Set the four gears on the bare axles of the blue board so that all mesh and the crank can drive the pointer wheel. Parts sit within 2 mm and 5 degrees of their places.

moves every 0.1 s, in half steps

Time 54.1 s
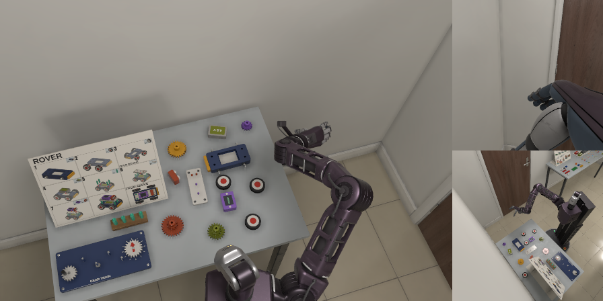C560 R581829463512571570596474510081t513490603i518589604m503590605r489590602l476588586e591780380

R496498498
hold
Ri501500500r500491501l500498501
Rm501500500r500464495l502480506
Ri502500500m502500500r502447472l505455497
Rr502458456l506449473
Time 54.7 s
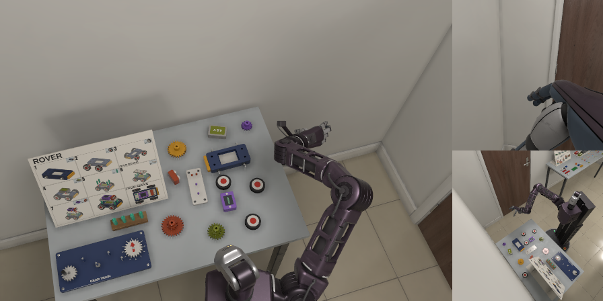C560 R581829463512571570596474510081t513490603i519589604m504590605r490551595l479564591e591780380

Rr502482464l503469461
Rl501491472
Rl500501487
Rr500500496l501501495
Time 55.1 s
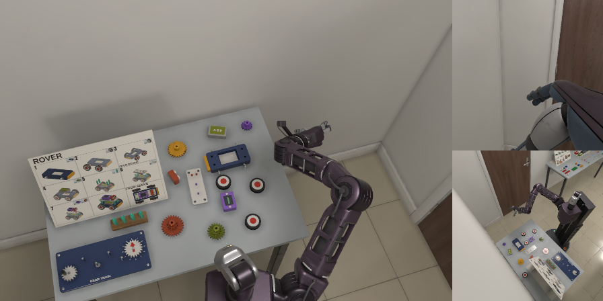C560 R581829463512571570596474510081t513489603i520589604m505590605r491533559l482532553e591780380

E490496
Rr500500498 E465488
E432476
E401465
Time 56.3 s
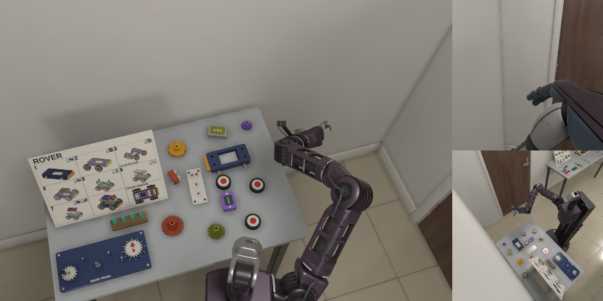C560 R581829463512571570596474510081t513489603i520589604m505590605r492533556l482533550e591780380

hold
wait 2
R500504498e502506500
R500516498e502518500
R498530498e500532500
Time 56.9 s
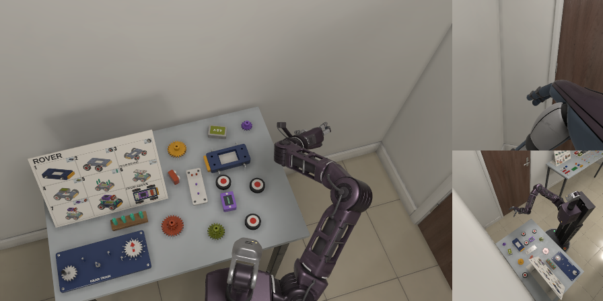C560 R581831463512571570596474510081t513489603i520589604m505590605r492533556l482533550e591781380

R498540498e500542500
R498550498e500548502
R498552498e501548504
R498544498e500544502
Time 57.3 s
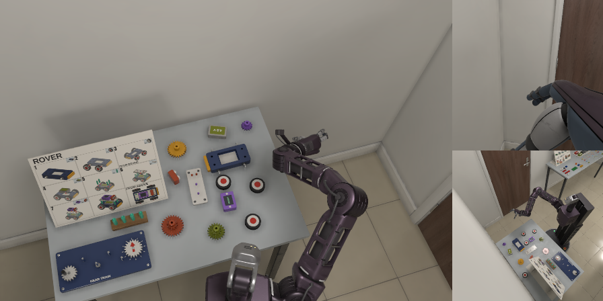C560 R581842463512571570596474510081t513489603i520589604m505590605r492533556l482533550e591791381

R497538496e502542500
R497538496e502540500
R498536498e500538500
R498536498e500538500
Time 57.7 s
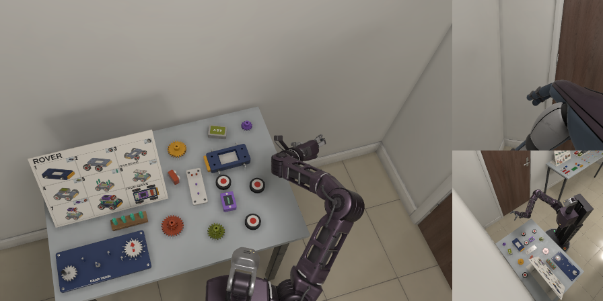C560 R581851463512571570596474510081t513489603i520589604m505590605r492533556l482533550e591800381

R498536498e500538498
R500538498e500540498
R500540498e502542500
R498538498e502542500
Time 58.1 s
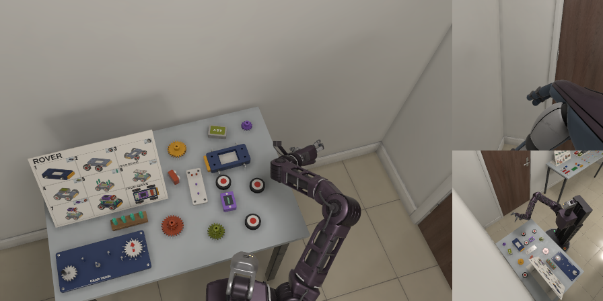C560 R581860463512571570596474510081t513489603i520589604m505590605r492533556l482533550e591809381

R498536498e500540498
R498528498e501538496
R498516498e501524496
hold
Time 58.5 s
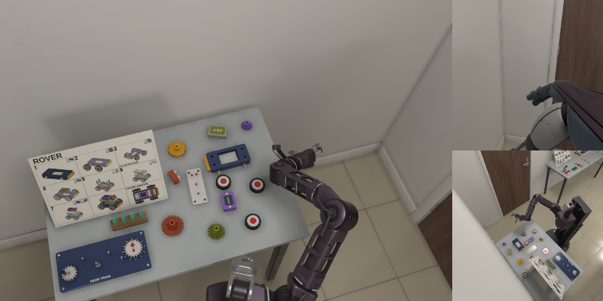C560 R581865463512571570596474510081t513489603i520589604m505590605r492533556l482533550e591816380

hold
hold
hold
hold
R518506496500500502500t500509501i500488501m500491500
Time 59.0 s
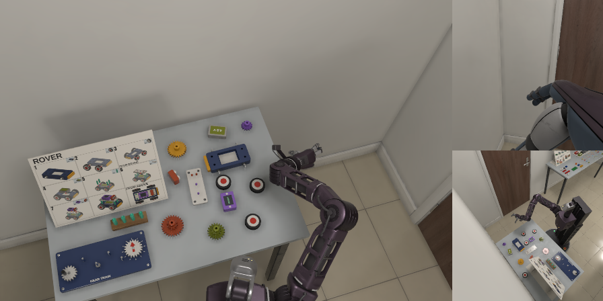C560 R581865463512571570596474510081t513489603i520589604m505590605r492533556l482533550e591816380

R542514497503502505500t500512501i500485501m500488500
R569522498504502507500t500514501i500487500m500488500
R587530496504502509500t500511500i500496500m500488500
R595534497504502511500t500505500i500496500m500495500
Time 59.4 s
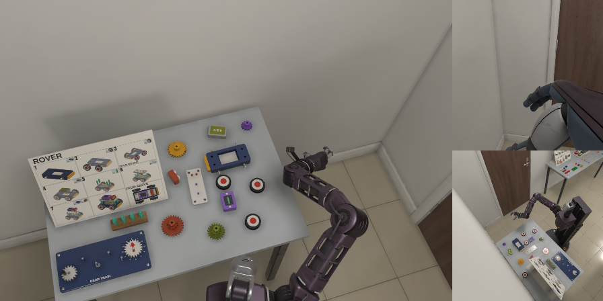C560 R595870463509570571597479509057t513505605i520573605m505575605r492533556l482533550e601821376

R602534497505502513500t500504500m500495500e583564465
R604534497503500514500t500509500i500495500m500497500r500501499l500500499e586582460
R605536497503500514500t500501500i500499500m500499500l500499500e575584456
R604534497504500511500t500510499i500495500m500495499r500500498l500500499e559580459
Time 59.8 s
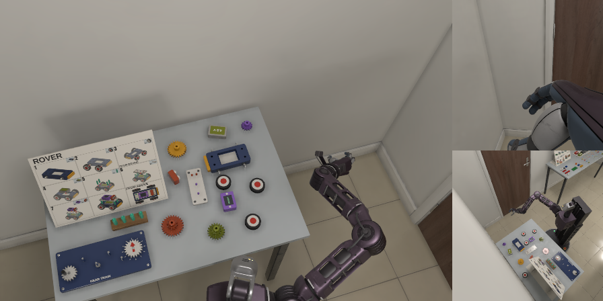C560 R617878463502569573599489508046t513511605i520569605m505570605r492534555l482533550e618836368

R604534497504500511500t500497500i500501500m500500499r500499500l500500501e547572462
R597530496502500512500m500501500r500500501e532554469
R587528496502500510500r500500501
R565522497502500508500
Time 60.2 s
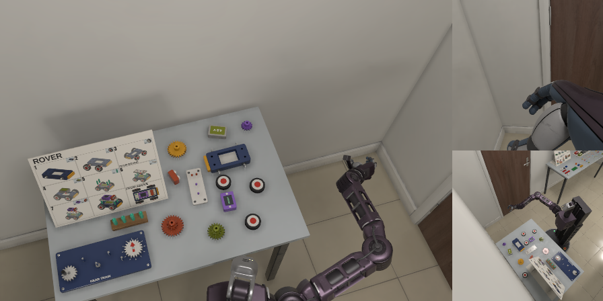C560 R639885462496568574600497508048t513509605i520570605m505570605r492534556l482533551e625848362

R544514497501500506500
R522506498l500500499
hold
hold
hold
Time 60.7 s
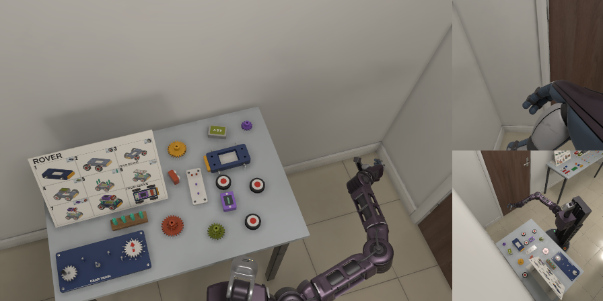C560 R645887462494567574600500508049t513508605i520570605m505570605r492534556l482533550e626849361

hold
hold
R496496499
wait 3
B500499503
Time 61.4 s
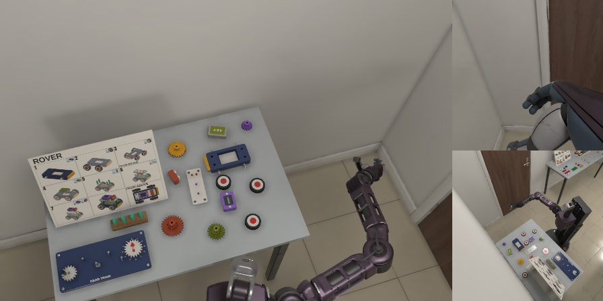C560 R645887462494567574600500508049t513508605i520570605m505570605r492534556l482533550e626849361

B499496510
B498491521
B497487533
B496483543
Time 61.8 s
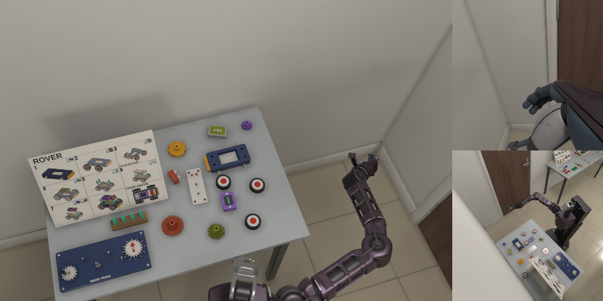C560 R639887469490567574599500514049t513508605i520570605m505570605r492534556l482533550e626849366

B495479551
B495475560
B495473568
B494471573
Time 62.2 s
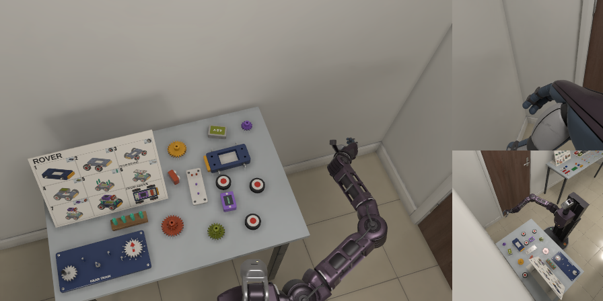C560 R619887486477567571595500531049t513508605i520570605m505570605r492534556l482533550e624849383

B494469576
B494468578
B494468578
B494469577
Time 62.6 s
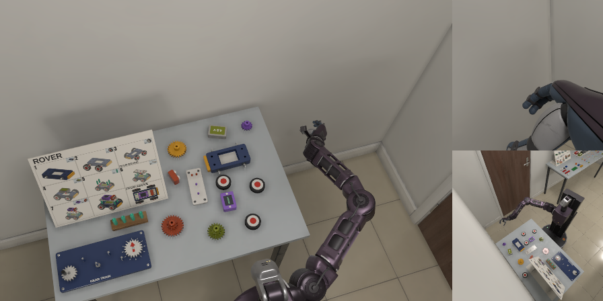C560 R588887503461567563585500552049t513508605i520570605m505570605r492534556l482533550e618849404

B495470574
B495472569
B495475563
B495478555
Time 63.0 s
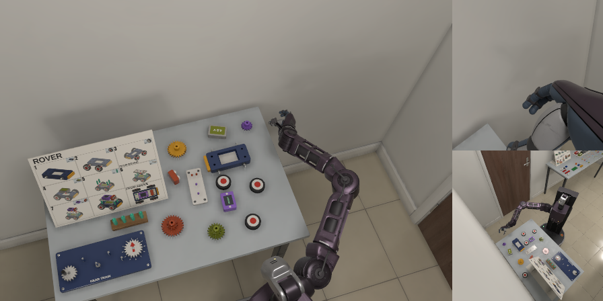C560 R558887512449567554572500569049t513508605i520570605m505570605r492534556l482533550e607849421

B496481547
B497484538
B497489528
B498494517
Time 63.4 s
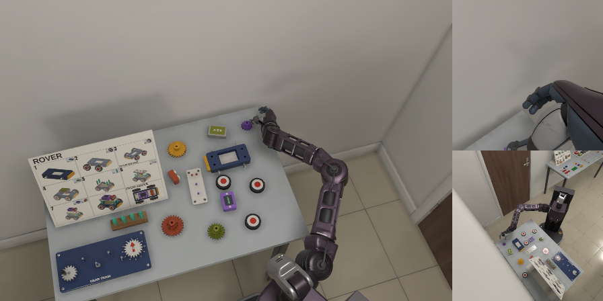C560 R540887514443567547564500577049t513508605i520570605m505570605r492534556l482533550e600849430

hold
hold
hold
hold
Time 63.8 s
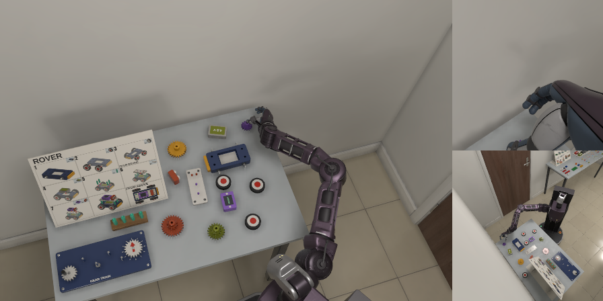C560 R538887514442567547563500578049t513508605i520570605m505570605r492534556l482533550e599849430

R498508499t500505500i500495500m500495500
R496520499
R493532500i500495500m500495500
R493542500t500504500i500495500m500495500
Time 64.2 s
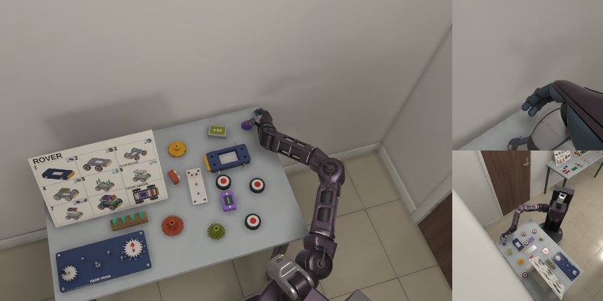C560 R538891514442567547563500578040t513513605i520565605m505565605r492534556l482533550e598850431

R494546501t500504500i500495500m500495500
R494546501t500504500i500494500m500495500
R488542506t500504500i500494500m500495500
R483534510t500505500i500494500m500495500
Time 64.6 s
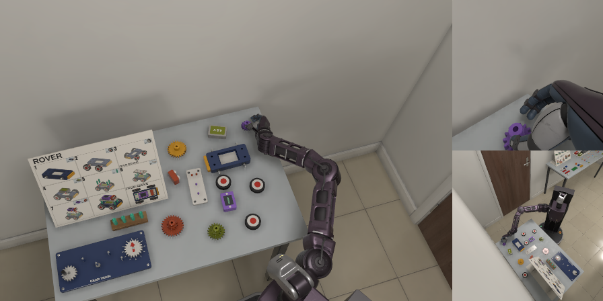C560 R537900515442567547563500578030t513517605i520559606m505560605r492534556l482533550e594854432

R487522508t500505500i500494500m500495500
R493508503t500505500i500494500m500495500
R498500499t500505500i500494500m500495500
Rt500501500i500494500m500501500
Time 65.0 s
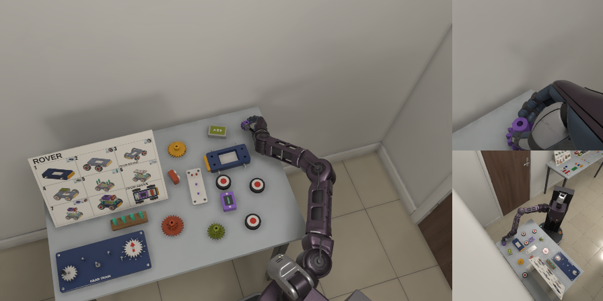C560 R534904516442567547563500578020t513521605i520552606m505555606r492534556l482533550e591855433

Rt500506499i500498499m500498499
Rt500511497i499497498m500496498r500500498l500500499
Rt501515496i499495497m500494498l501500498
Ri499494498r500500497
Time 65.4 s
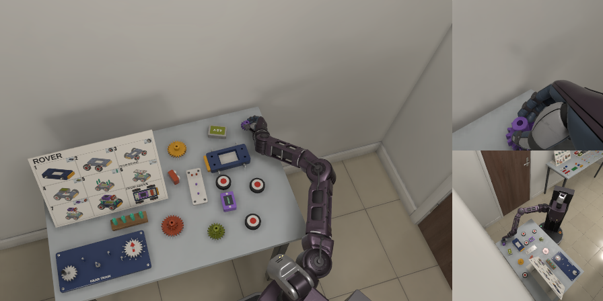C560 R534904516442567547563500578017t513523605i520553606m505553605r492533554l482533549e591856433

Ri498491497l501501498
Rt501508498i498492498m500497499r500500498l501500498
R500494497r500500498l500500498
R498476496r500500498l500500498
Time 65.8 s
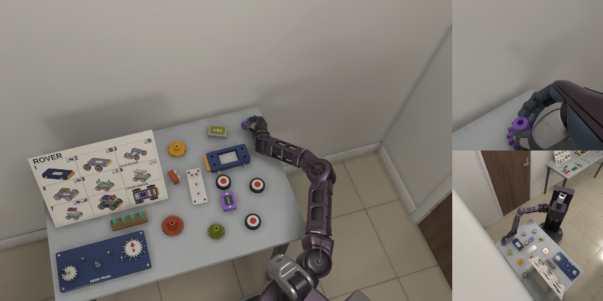C560 R534904516442567547563500578017t513523605i520552606m506552605r492533552l483533546e591855433

R496454492i499493498r500500498l500500498
R489430485500498500500
R481416475500494500500m499498500r500501498l500501499e516460492
R466422454500490500500e516464492
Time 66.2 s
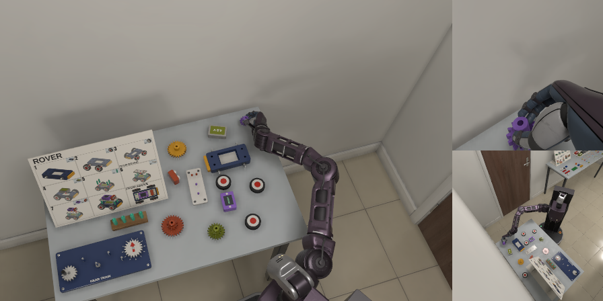C560 R532891514441567545561500579017t512523605i520552606m505552605r492534549l482534544e594850432

R452436437500486500500e512474494
R441462424500484500500
R436482418500482500500t502511497i499492497m500497498r500501499l500501499
R432494416500480500500t502512497
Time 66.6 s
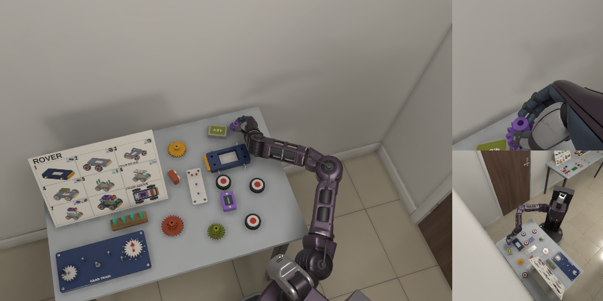C560 R520882498437567538552500586016t512523604i520552606m505552605r492534548l482535544e595845431

R431498414500478500500t502513496i499491497m500496498
R431498414500478500500t502511497i499492498m500498499r499501499e482488502
R432500416500476500500t502509498i498493498m500499500e477486501
R433500414500476500500e474488502
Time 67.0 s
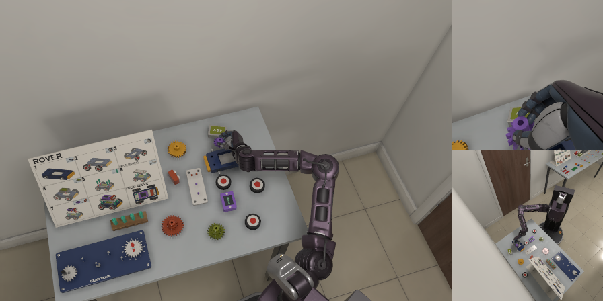C560 R505882479431567528537499593016t512523604i521552606m505552604r491536547l482535543e591843431

R435498415500476500500
R432498416500476500500
R432500416500476500500
R432498416500474500500e454488499
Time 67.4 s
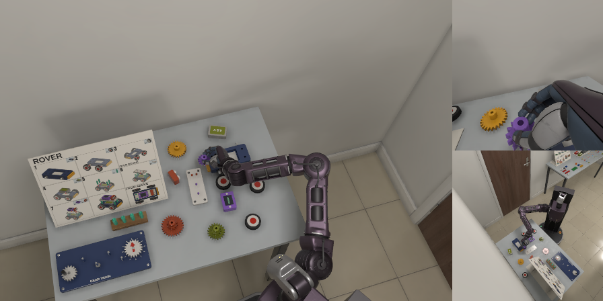C560 R490882461428567515520499598016t512523604i520552606m505552605r491536547l482535543e583841432

R432498416500474500500e452486498
R432498416500474500500e451488497
R432500416499474502500e447492495
R433498414499474502500e443492491
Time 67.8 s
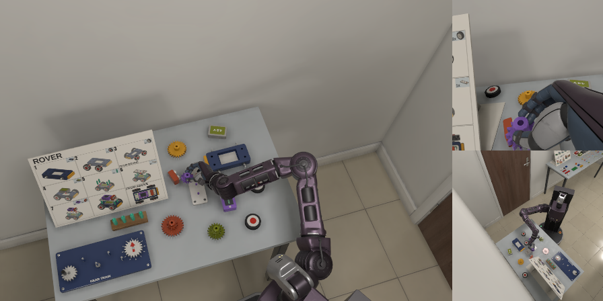C560 R477882445426567503503499600016t512523604i520552606m505552605r491536547l482535543e572839431

R433498414500474500500
R432498416500474500500
R432500416500474500500
R431500414500474500500t502510498i499492497m500498499e436494479
